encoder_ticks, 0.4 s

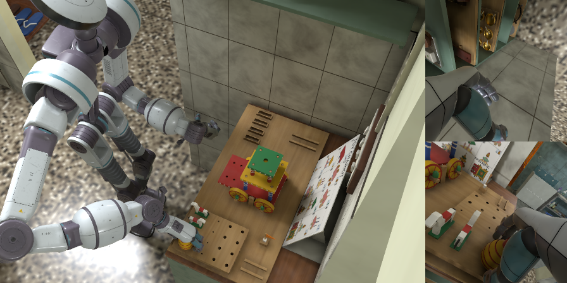R joints 60 82 -84 128 23 -53 79, 491 -388 900, 0 0 -100, 99 -14 0, 71, tips 21 12 153, 34 103 154, 9 104 155. L joints -4 2 -17 107 132 100 156, 332 275 711, -44 83 -34, -71 -9 70, 56, tips 22 -19 153, 30 -96 155, 6 -96 154. Torso joints 557. Base. Camera 834 -949 2585, -19 50 -84, 95 31 -3
2726,2985,1089,3499,2314,1447,2951,71,21,12,153,34,103,154,9,104,155,2002,2076,1858,3260,3555,3180,3827,56,22,-19,153,30,-96,155,6,-96,154,557,0,0,2048

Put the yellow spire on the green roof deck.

2725,2985,1090,3500,2314,1447,2951,60,21,17,153,34,98,154,9,99,155,2002,2076,1858,3260,3555,3180,3826,56,22,-20,153,30,-96,155,6,-96,154,557,0,0,2048
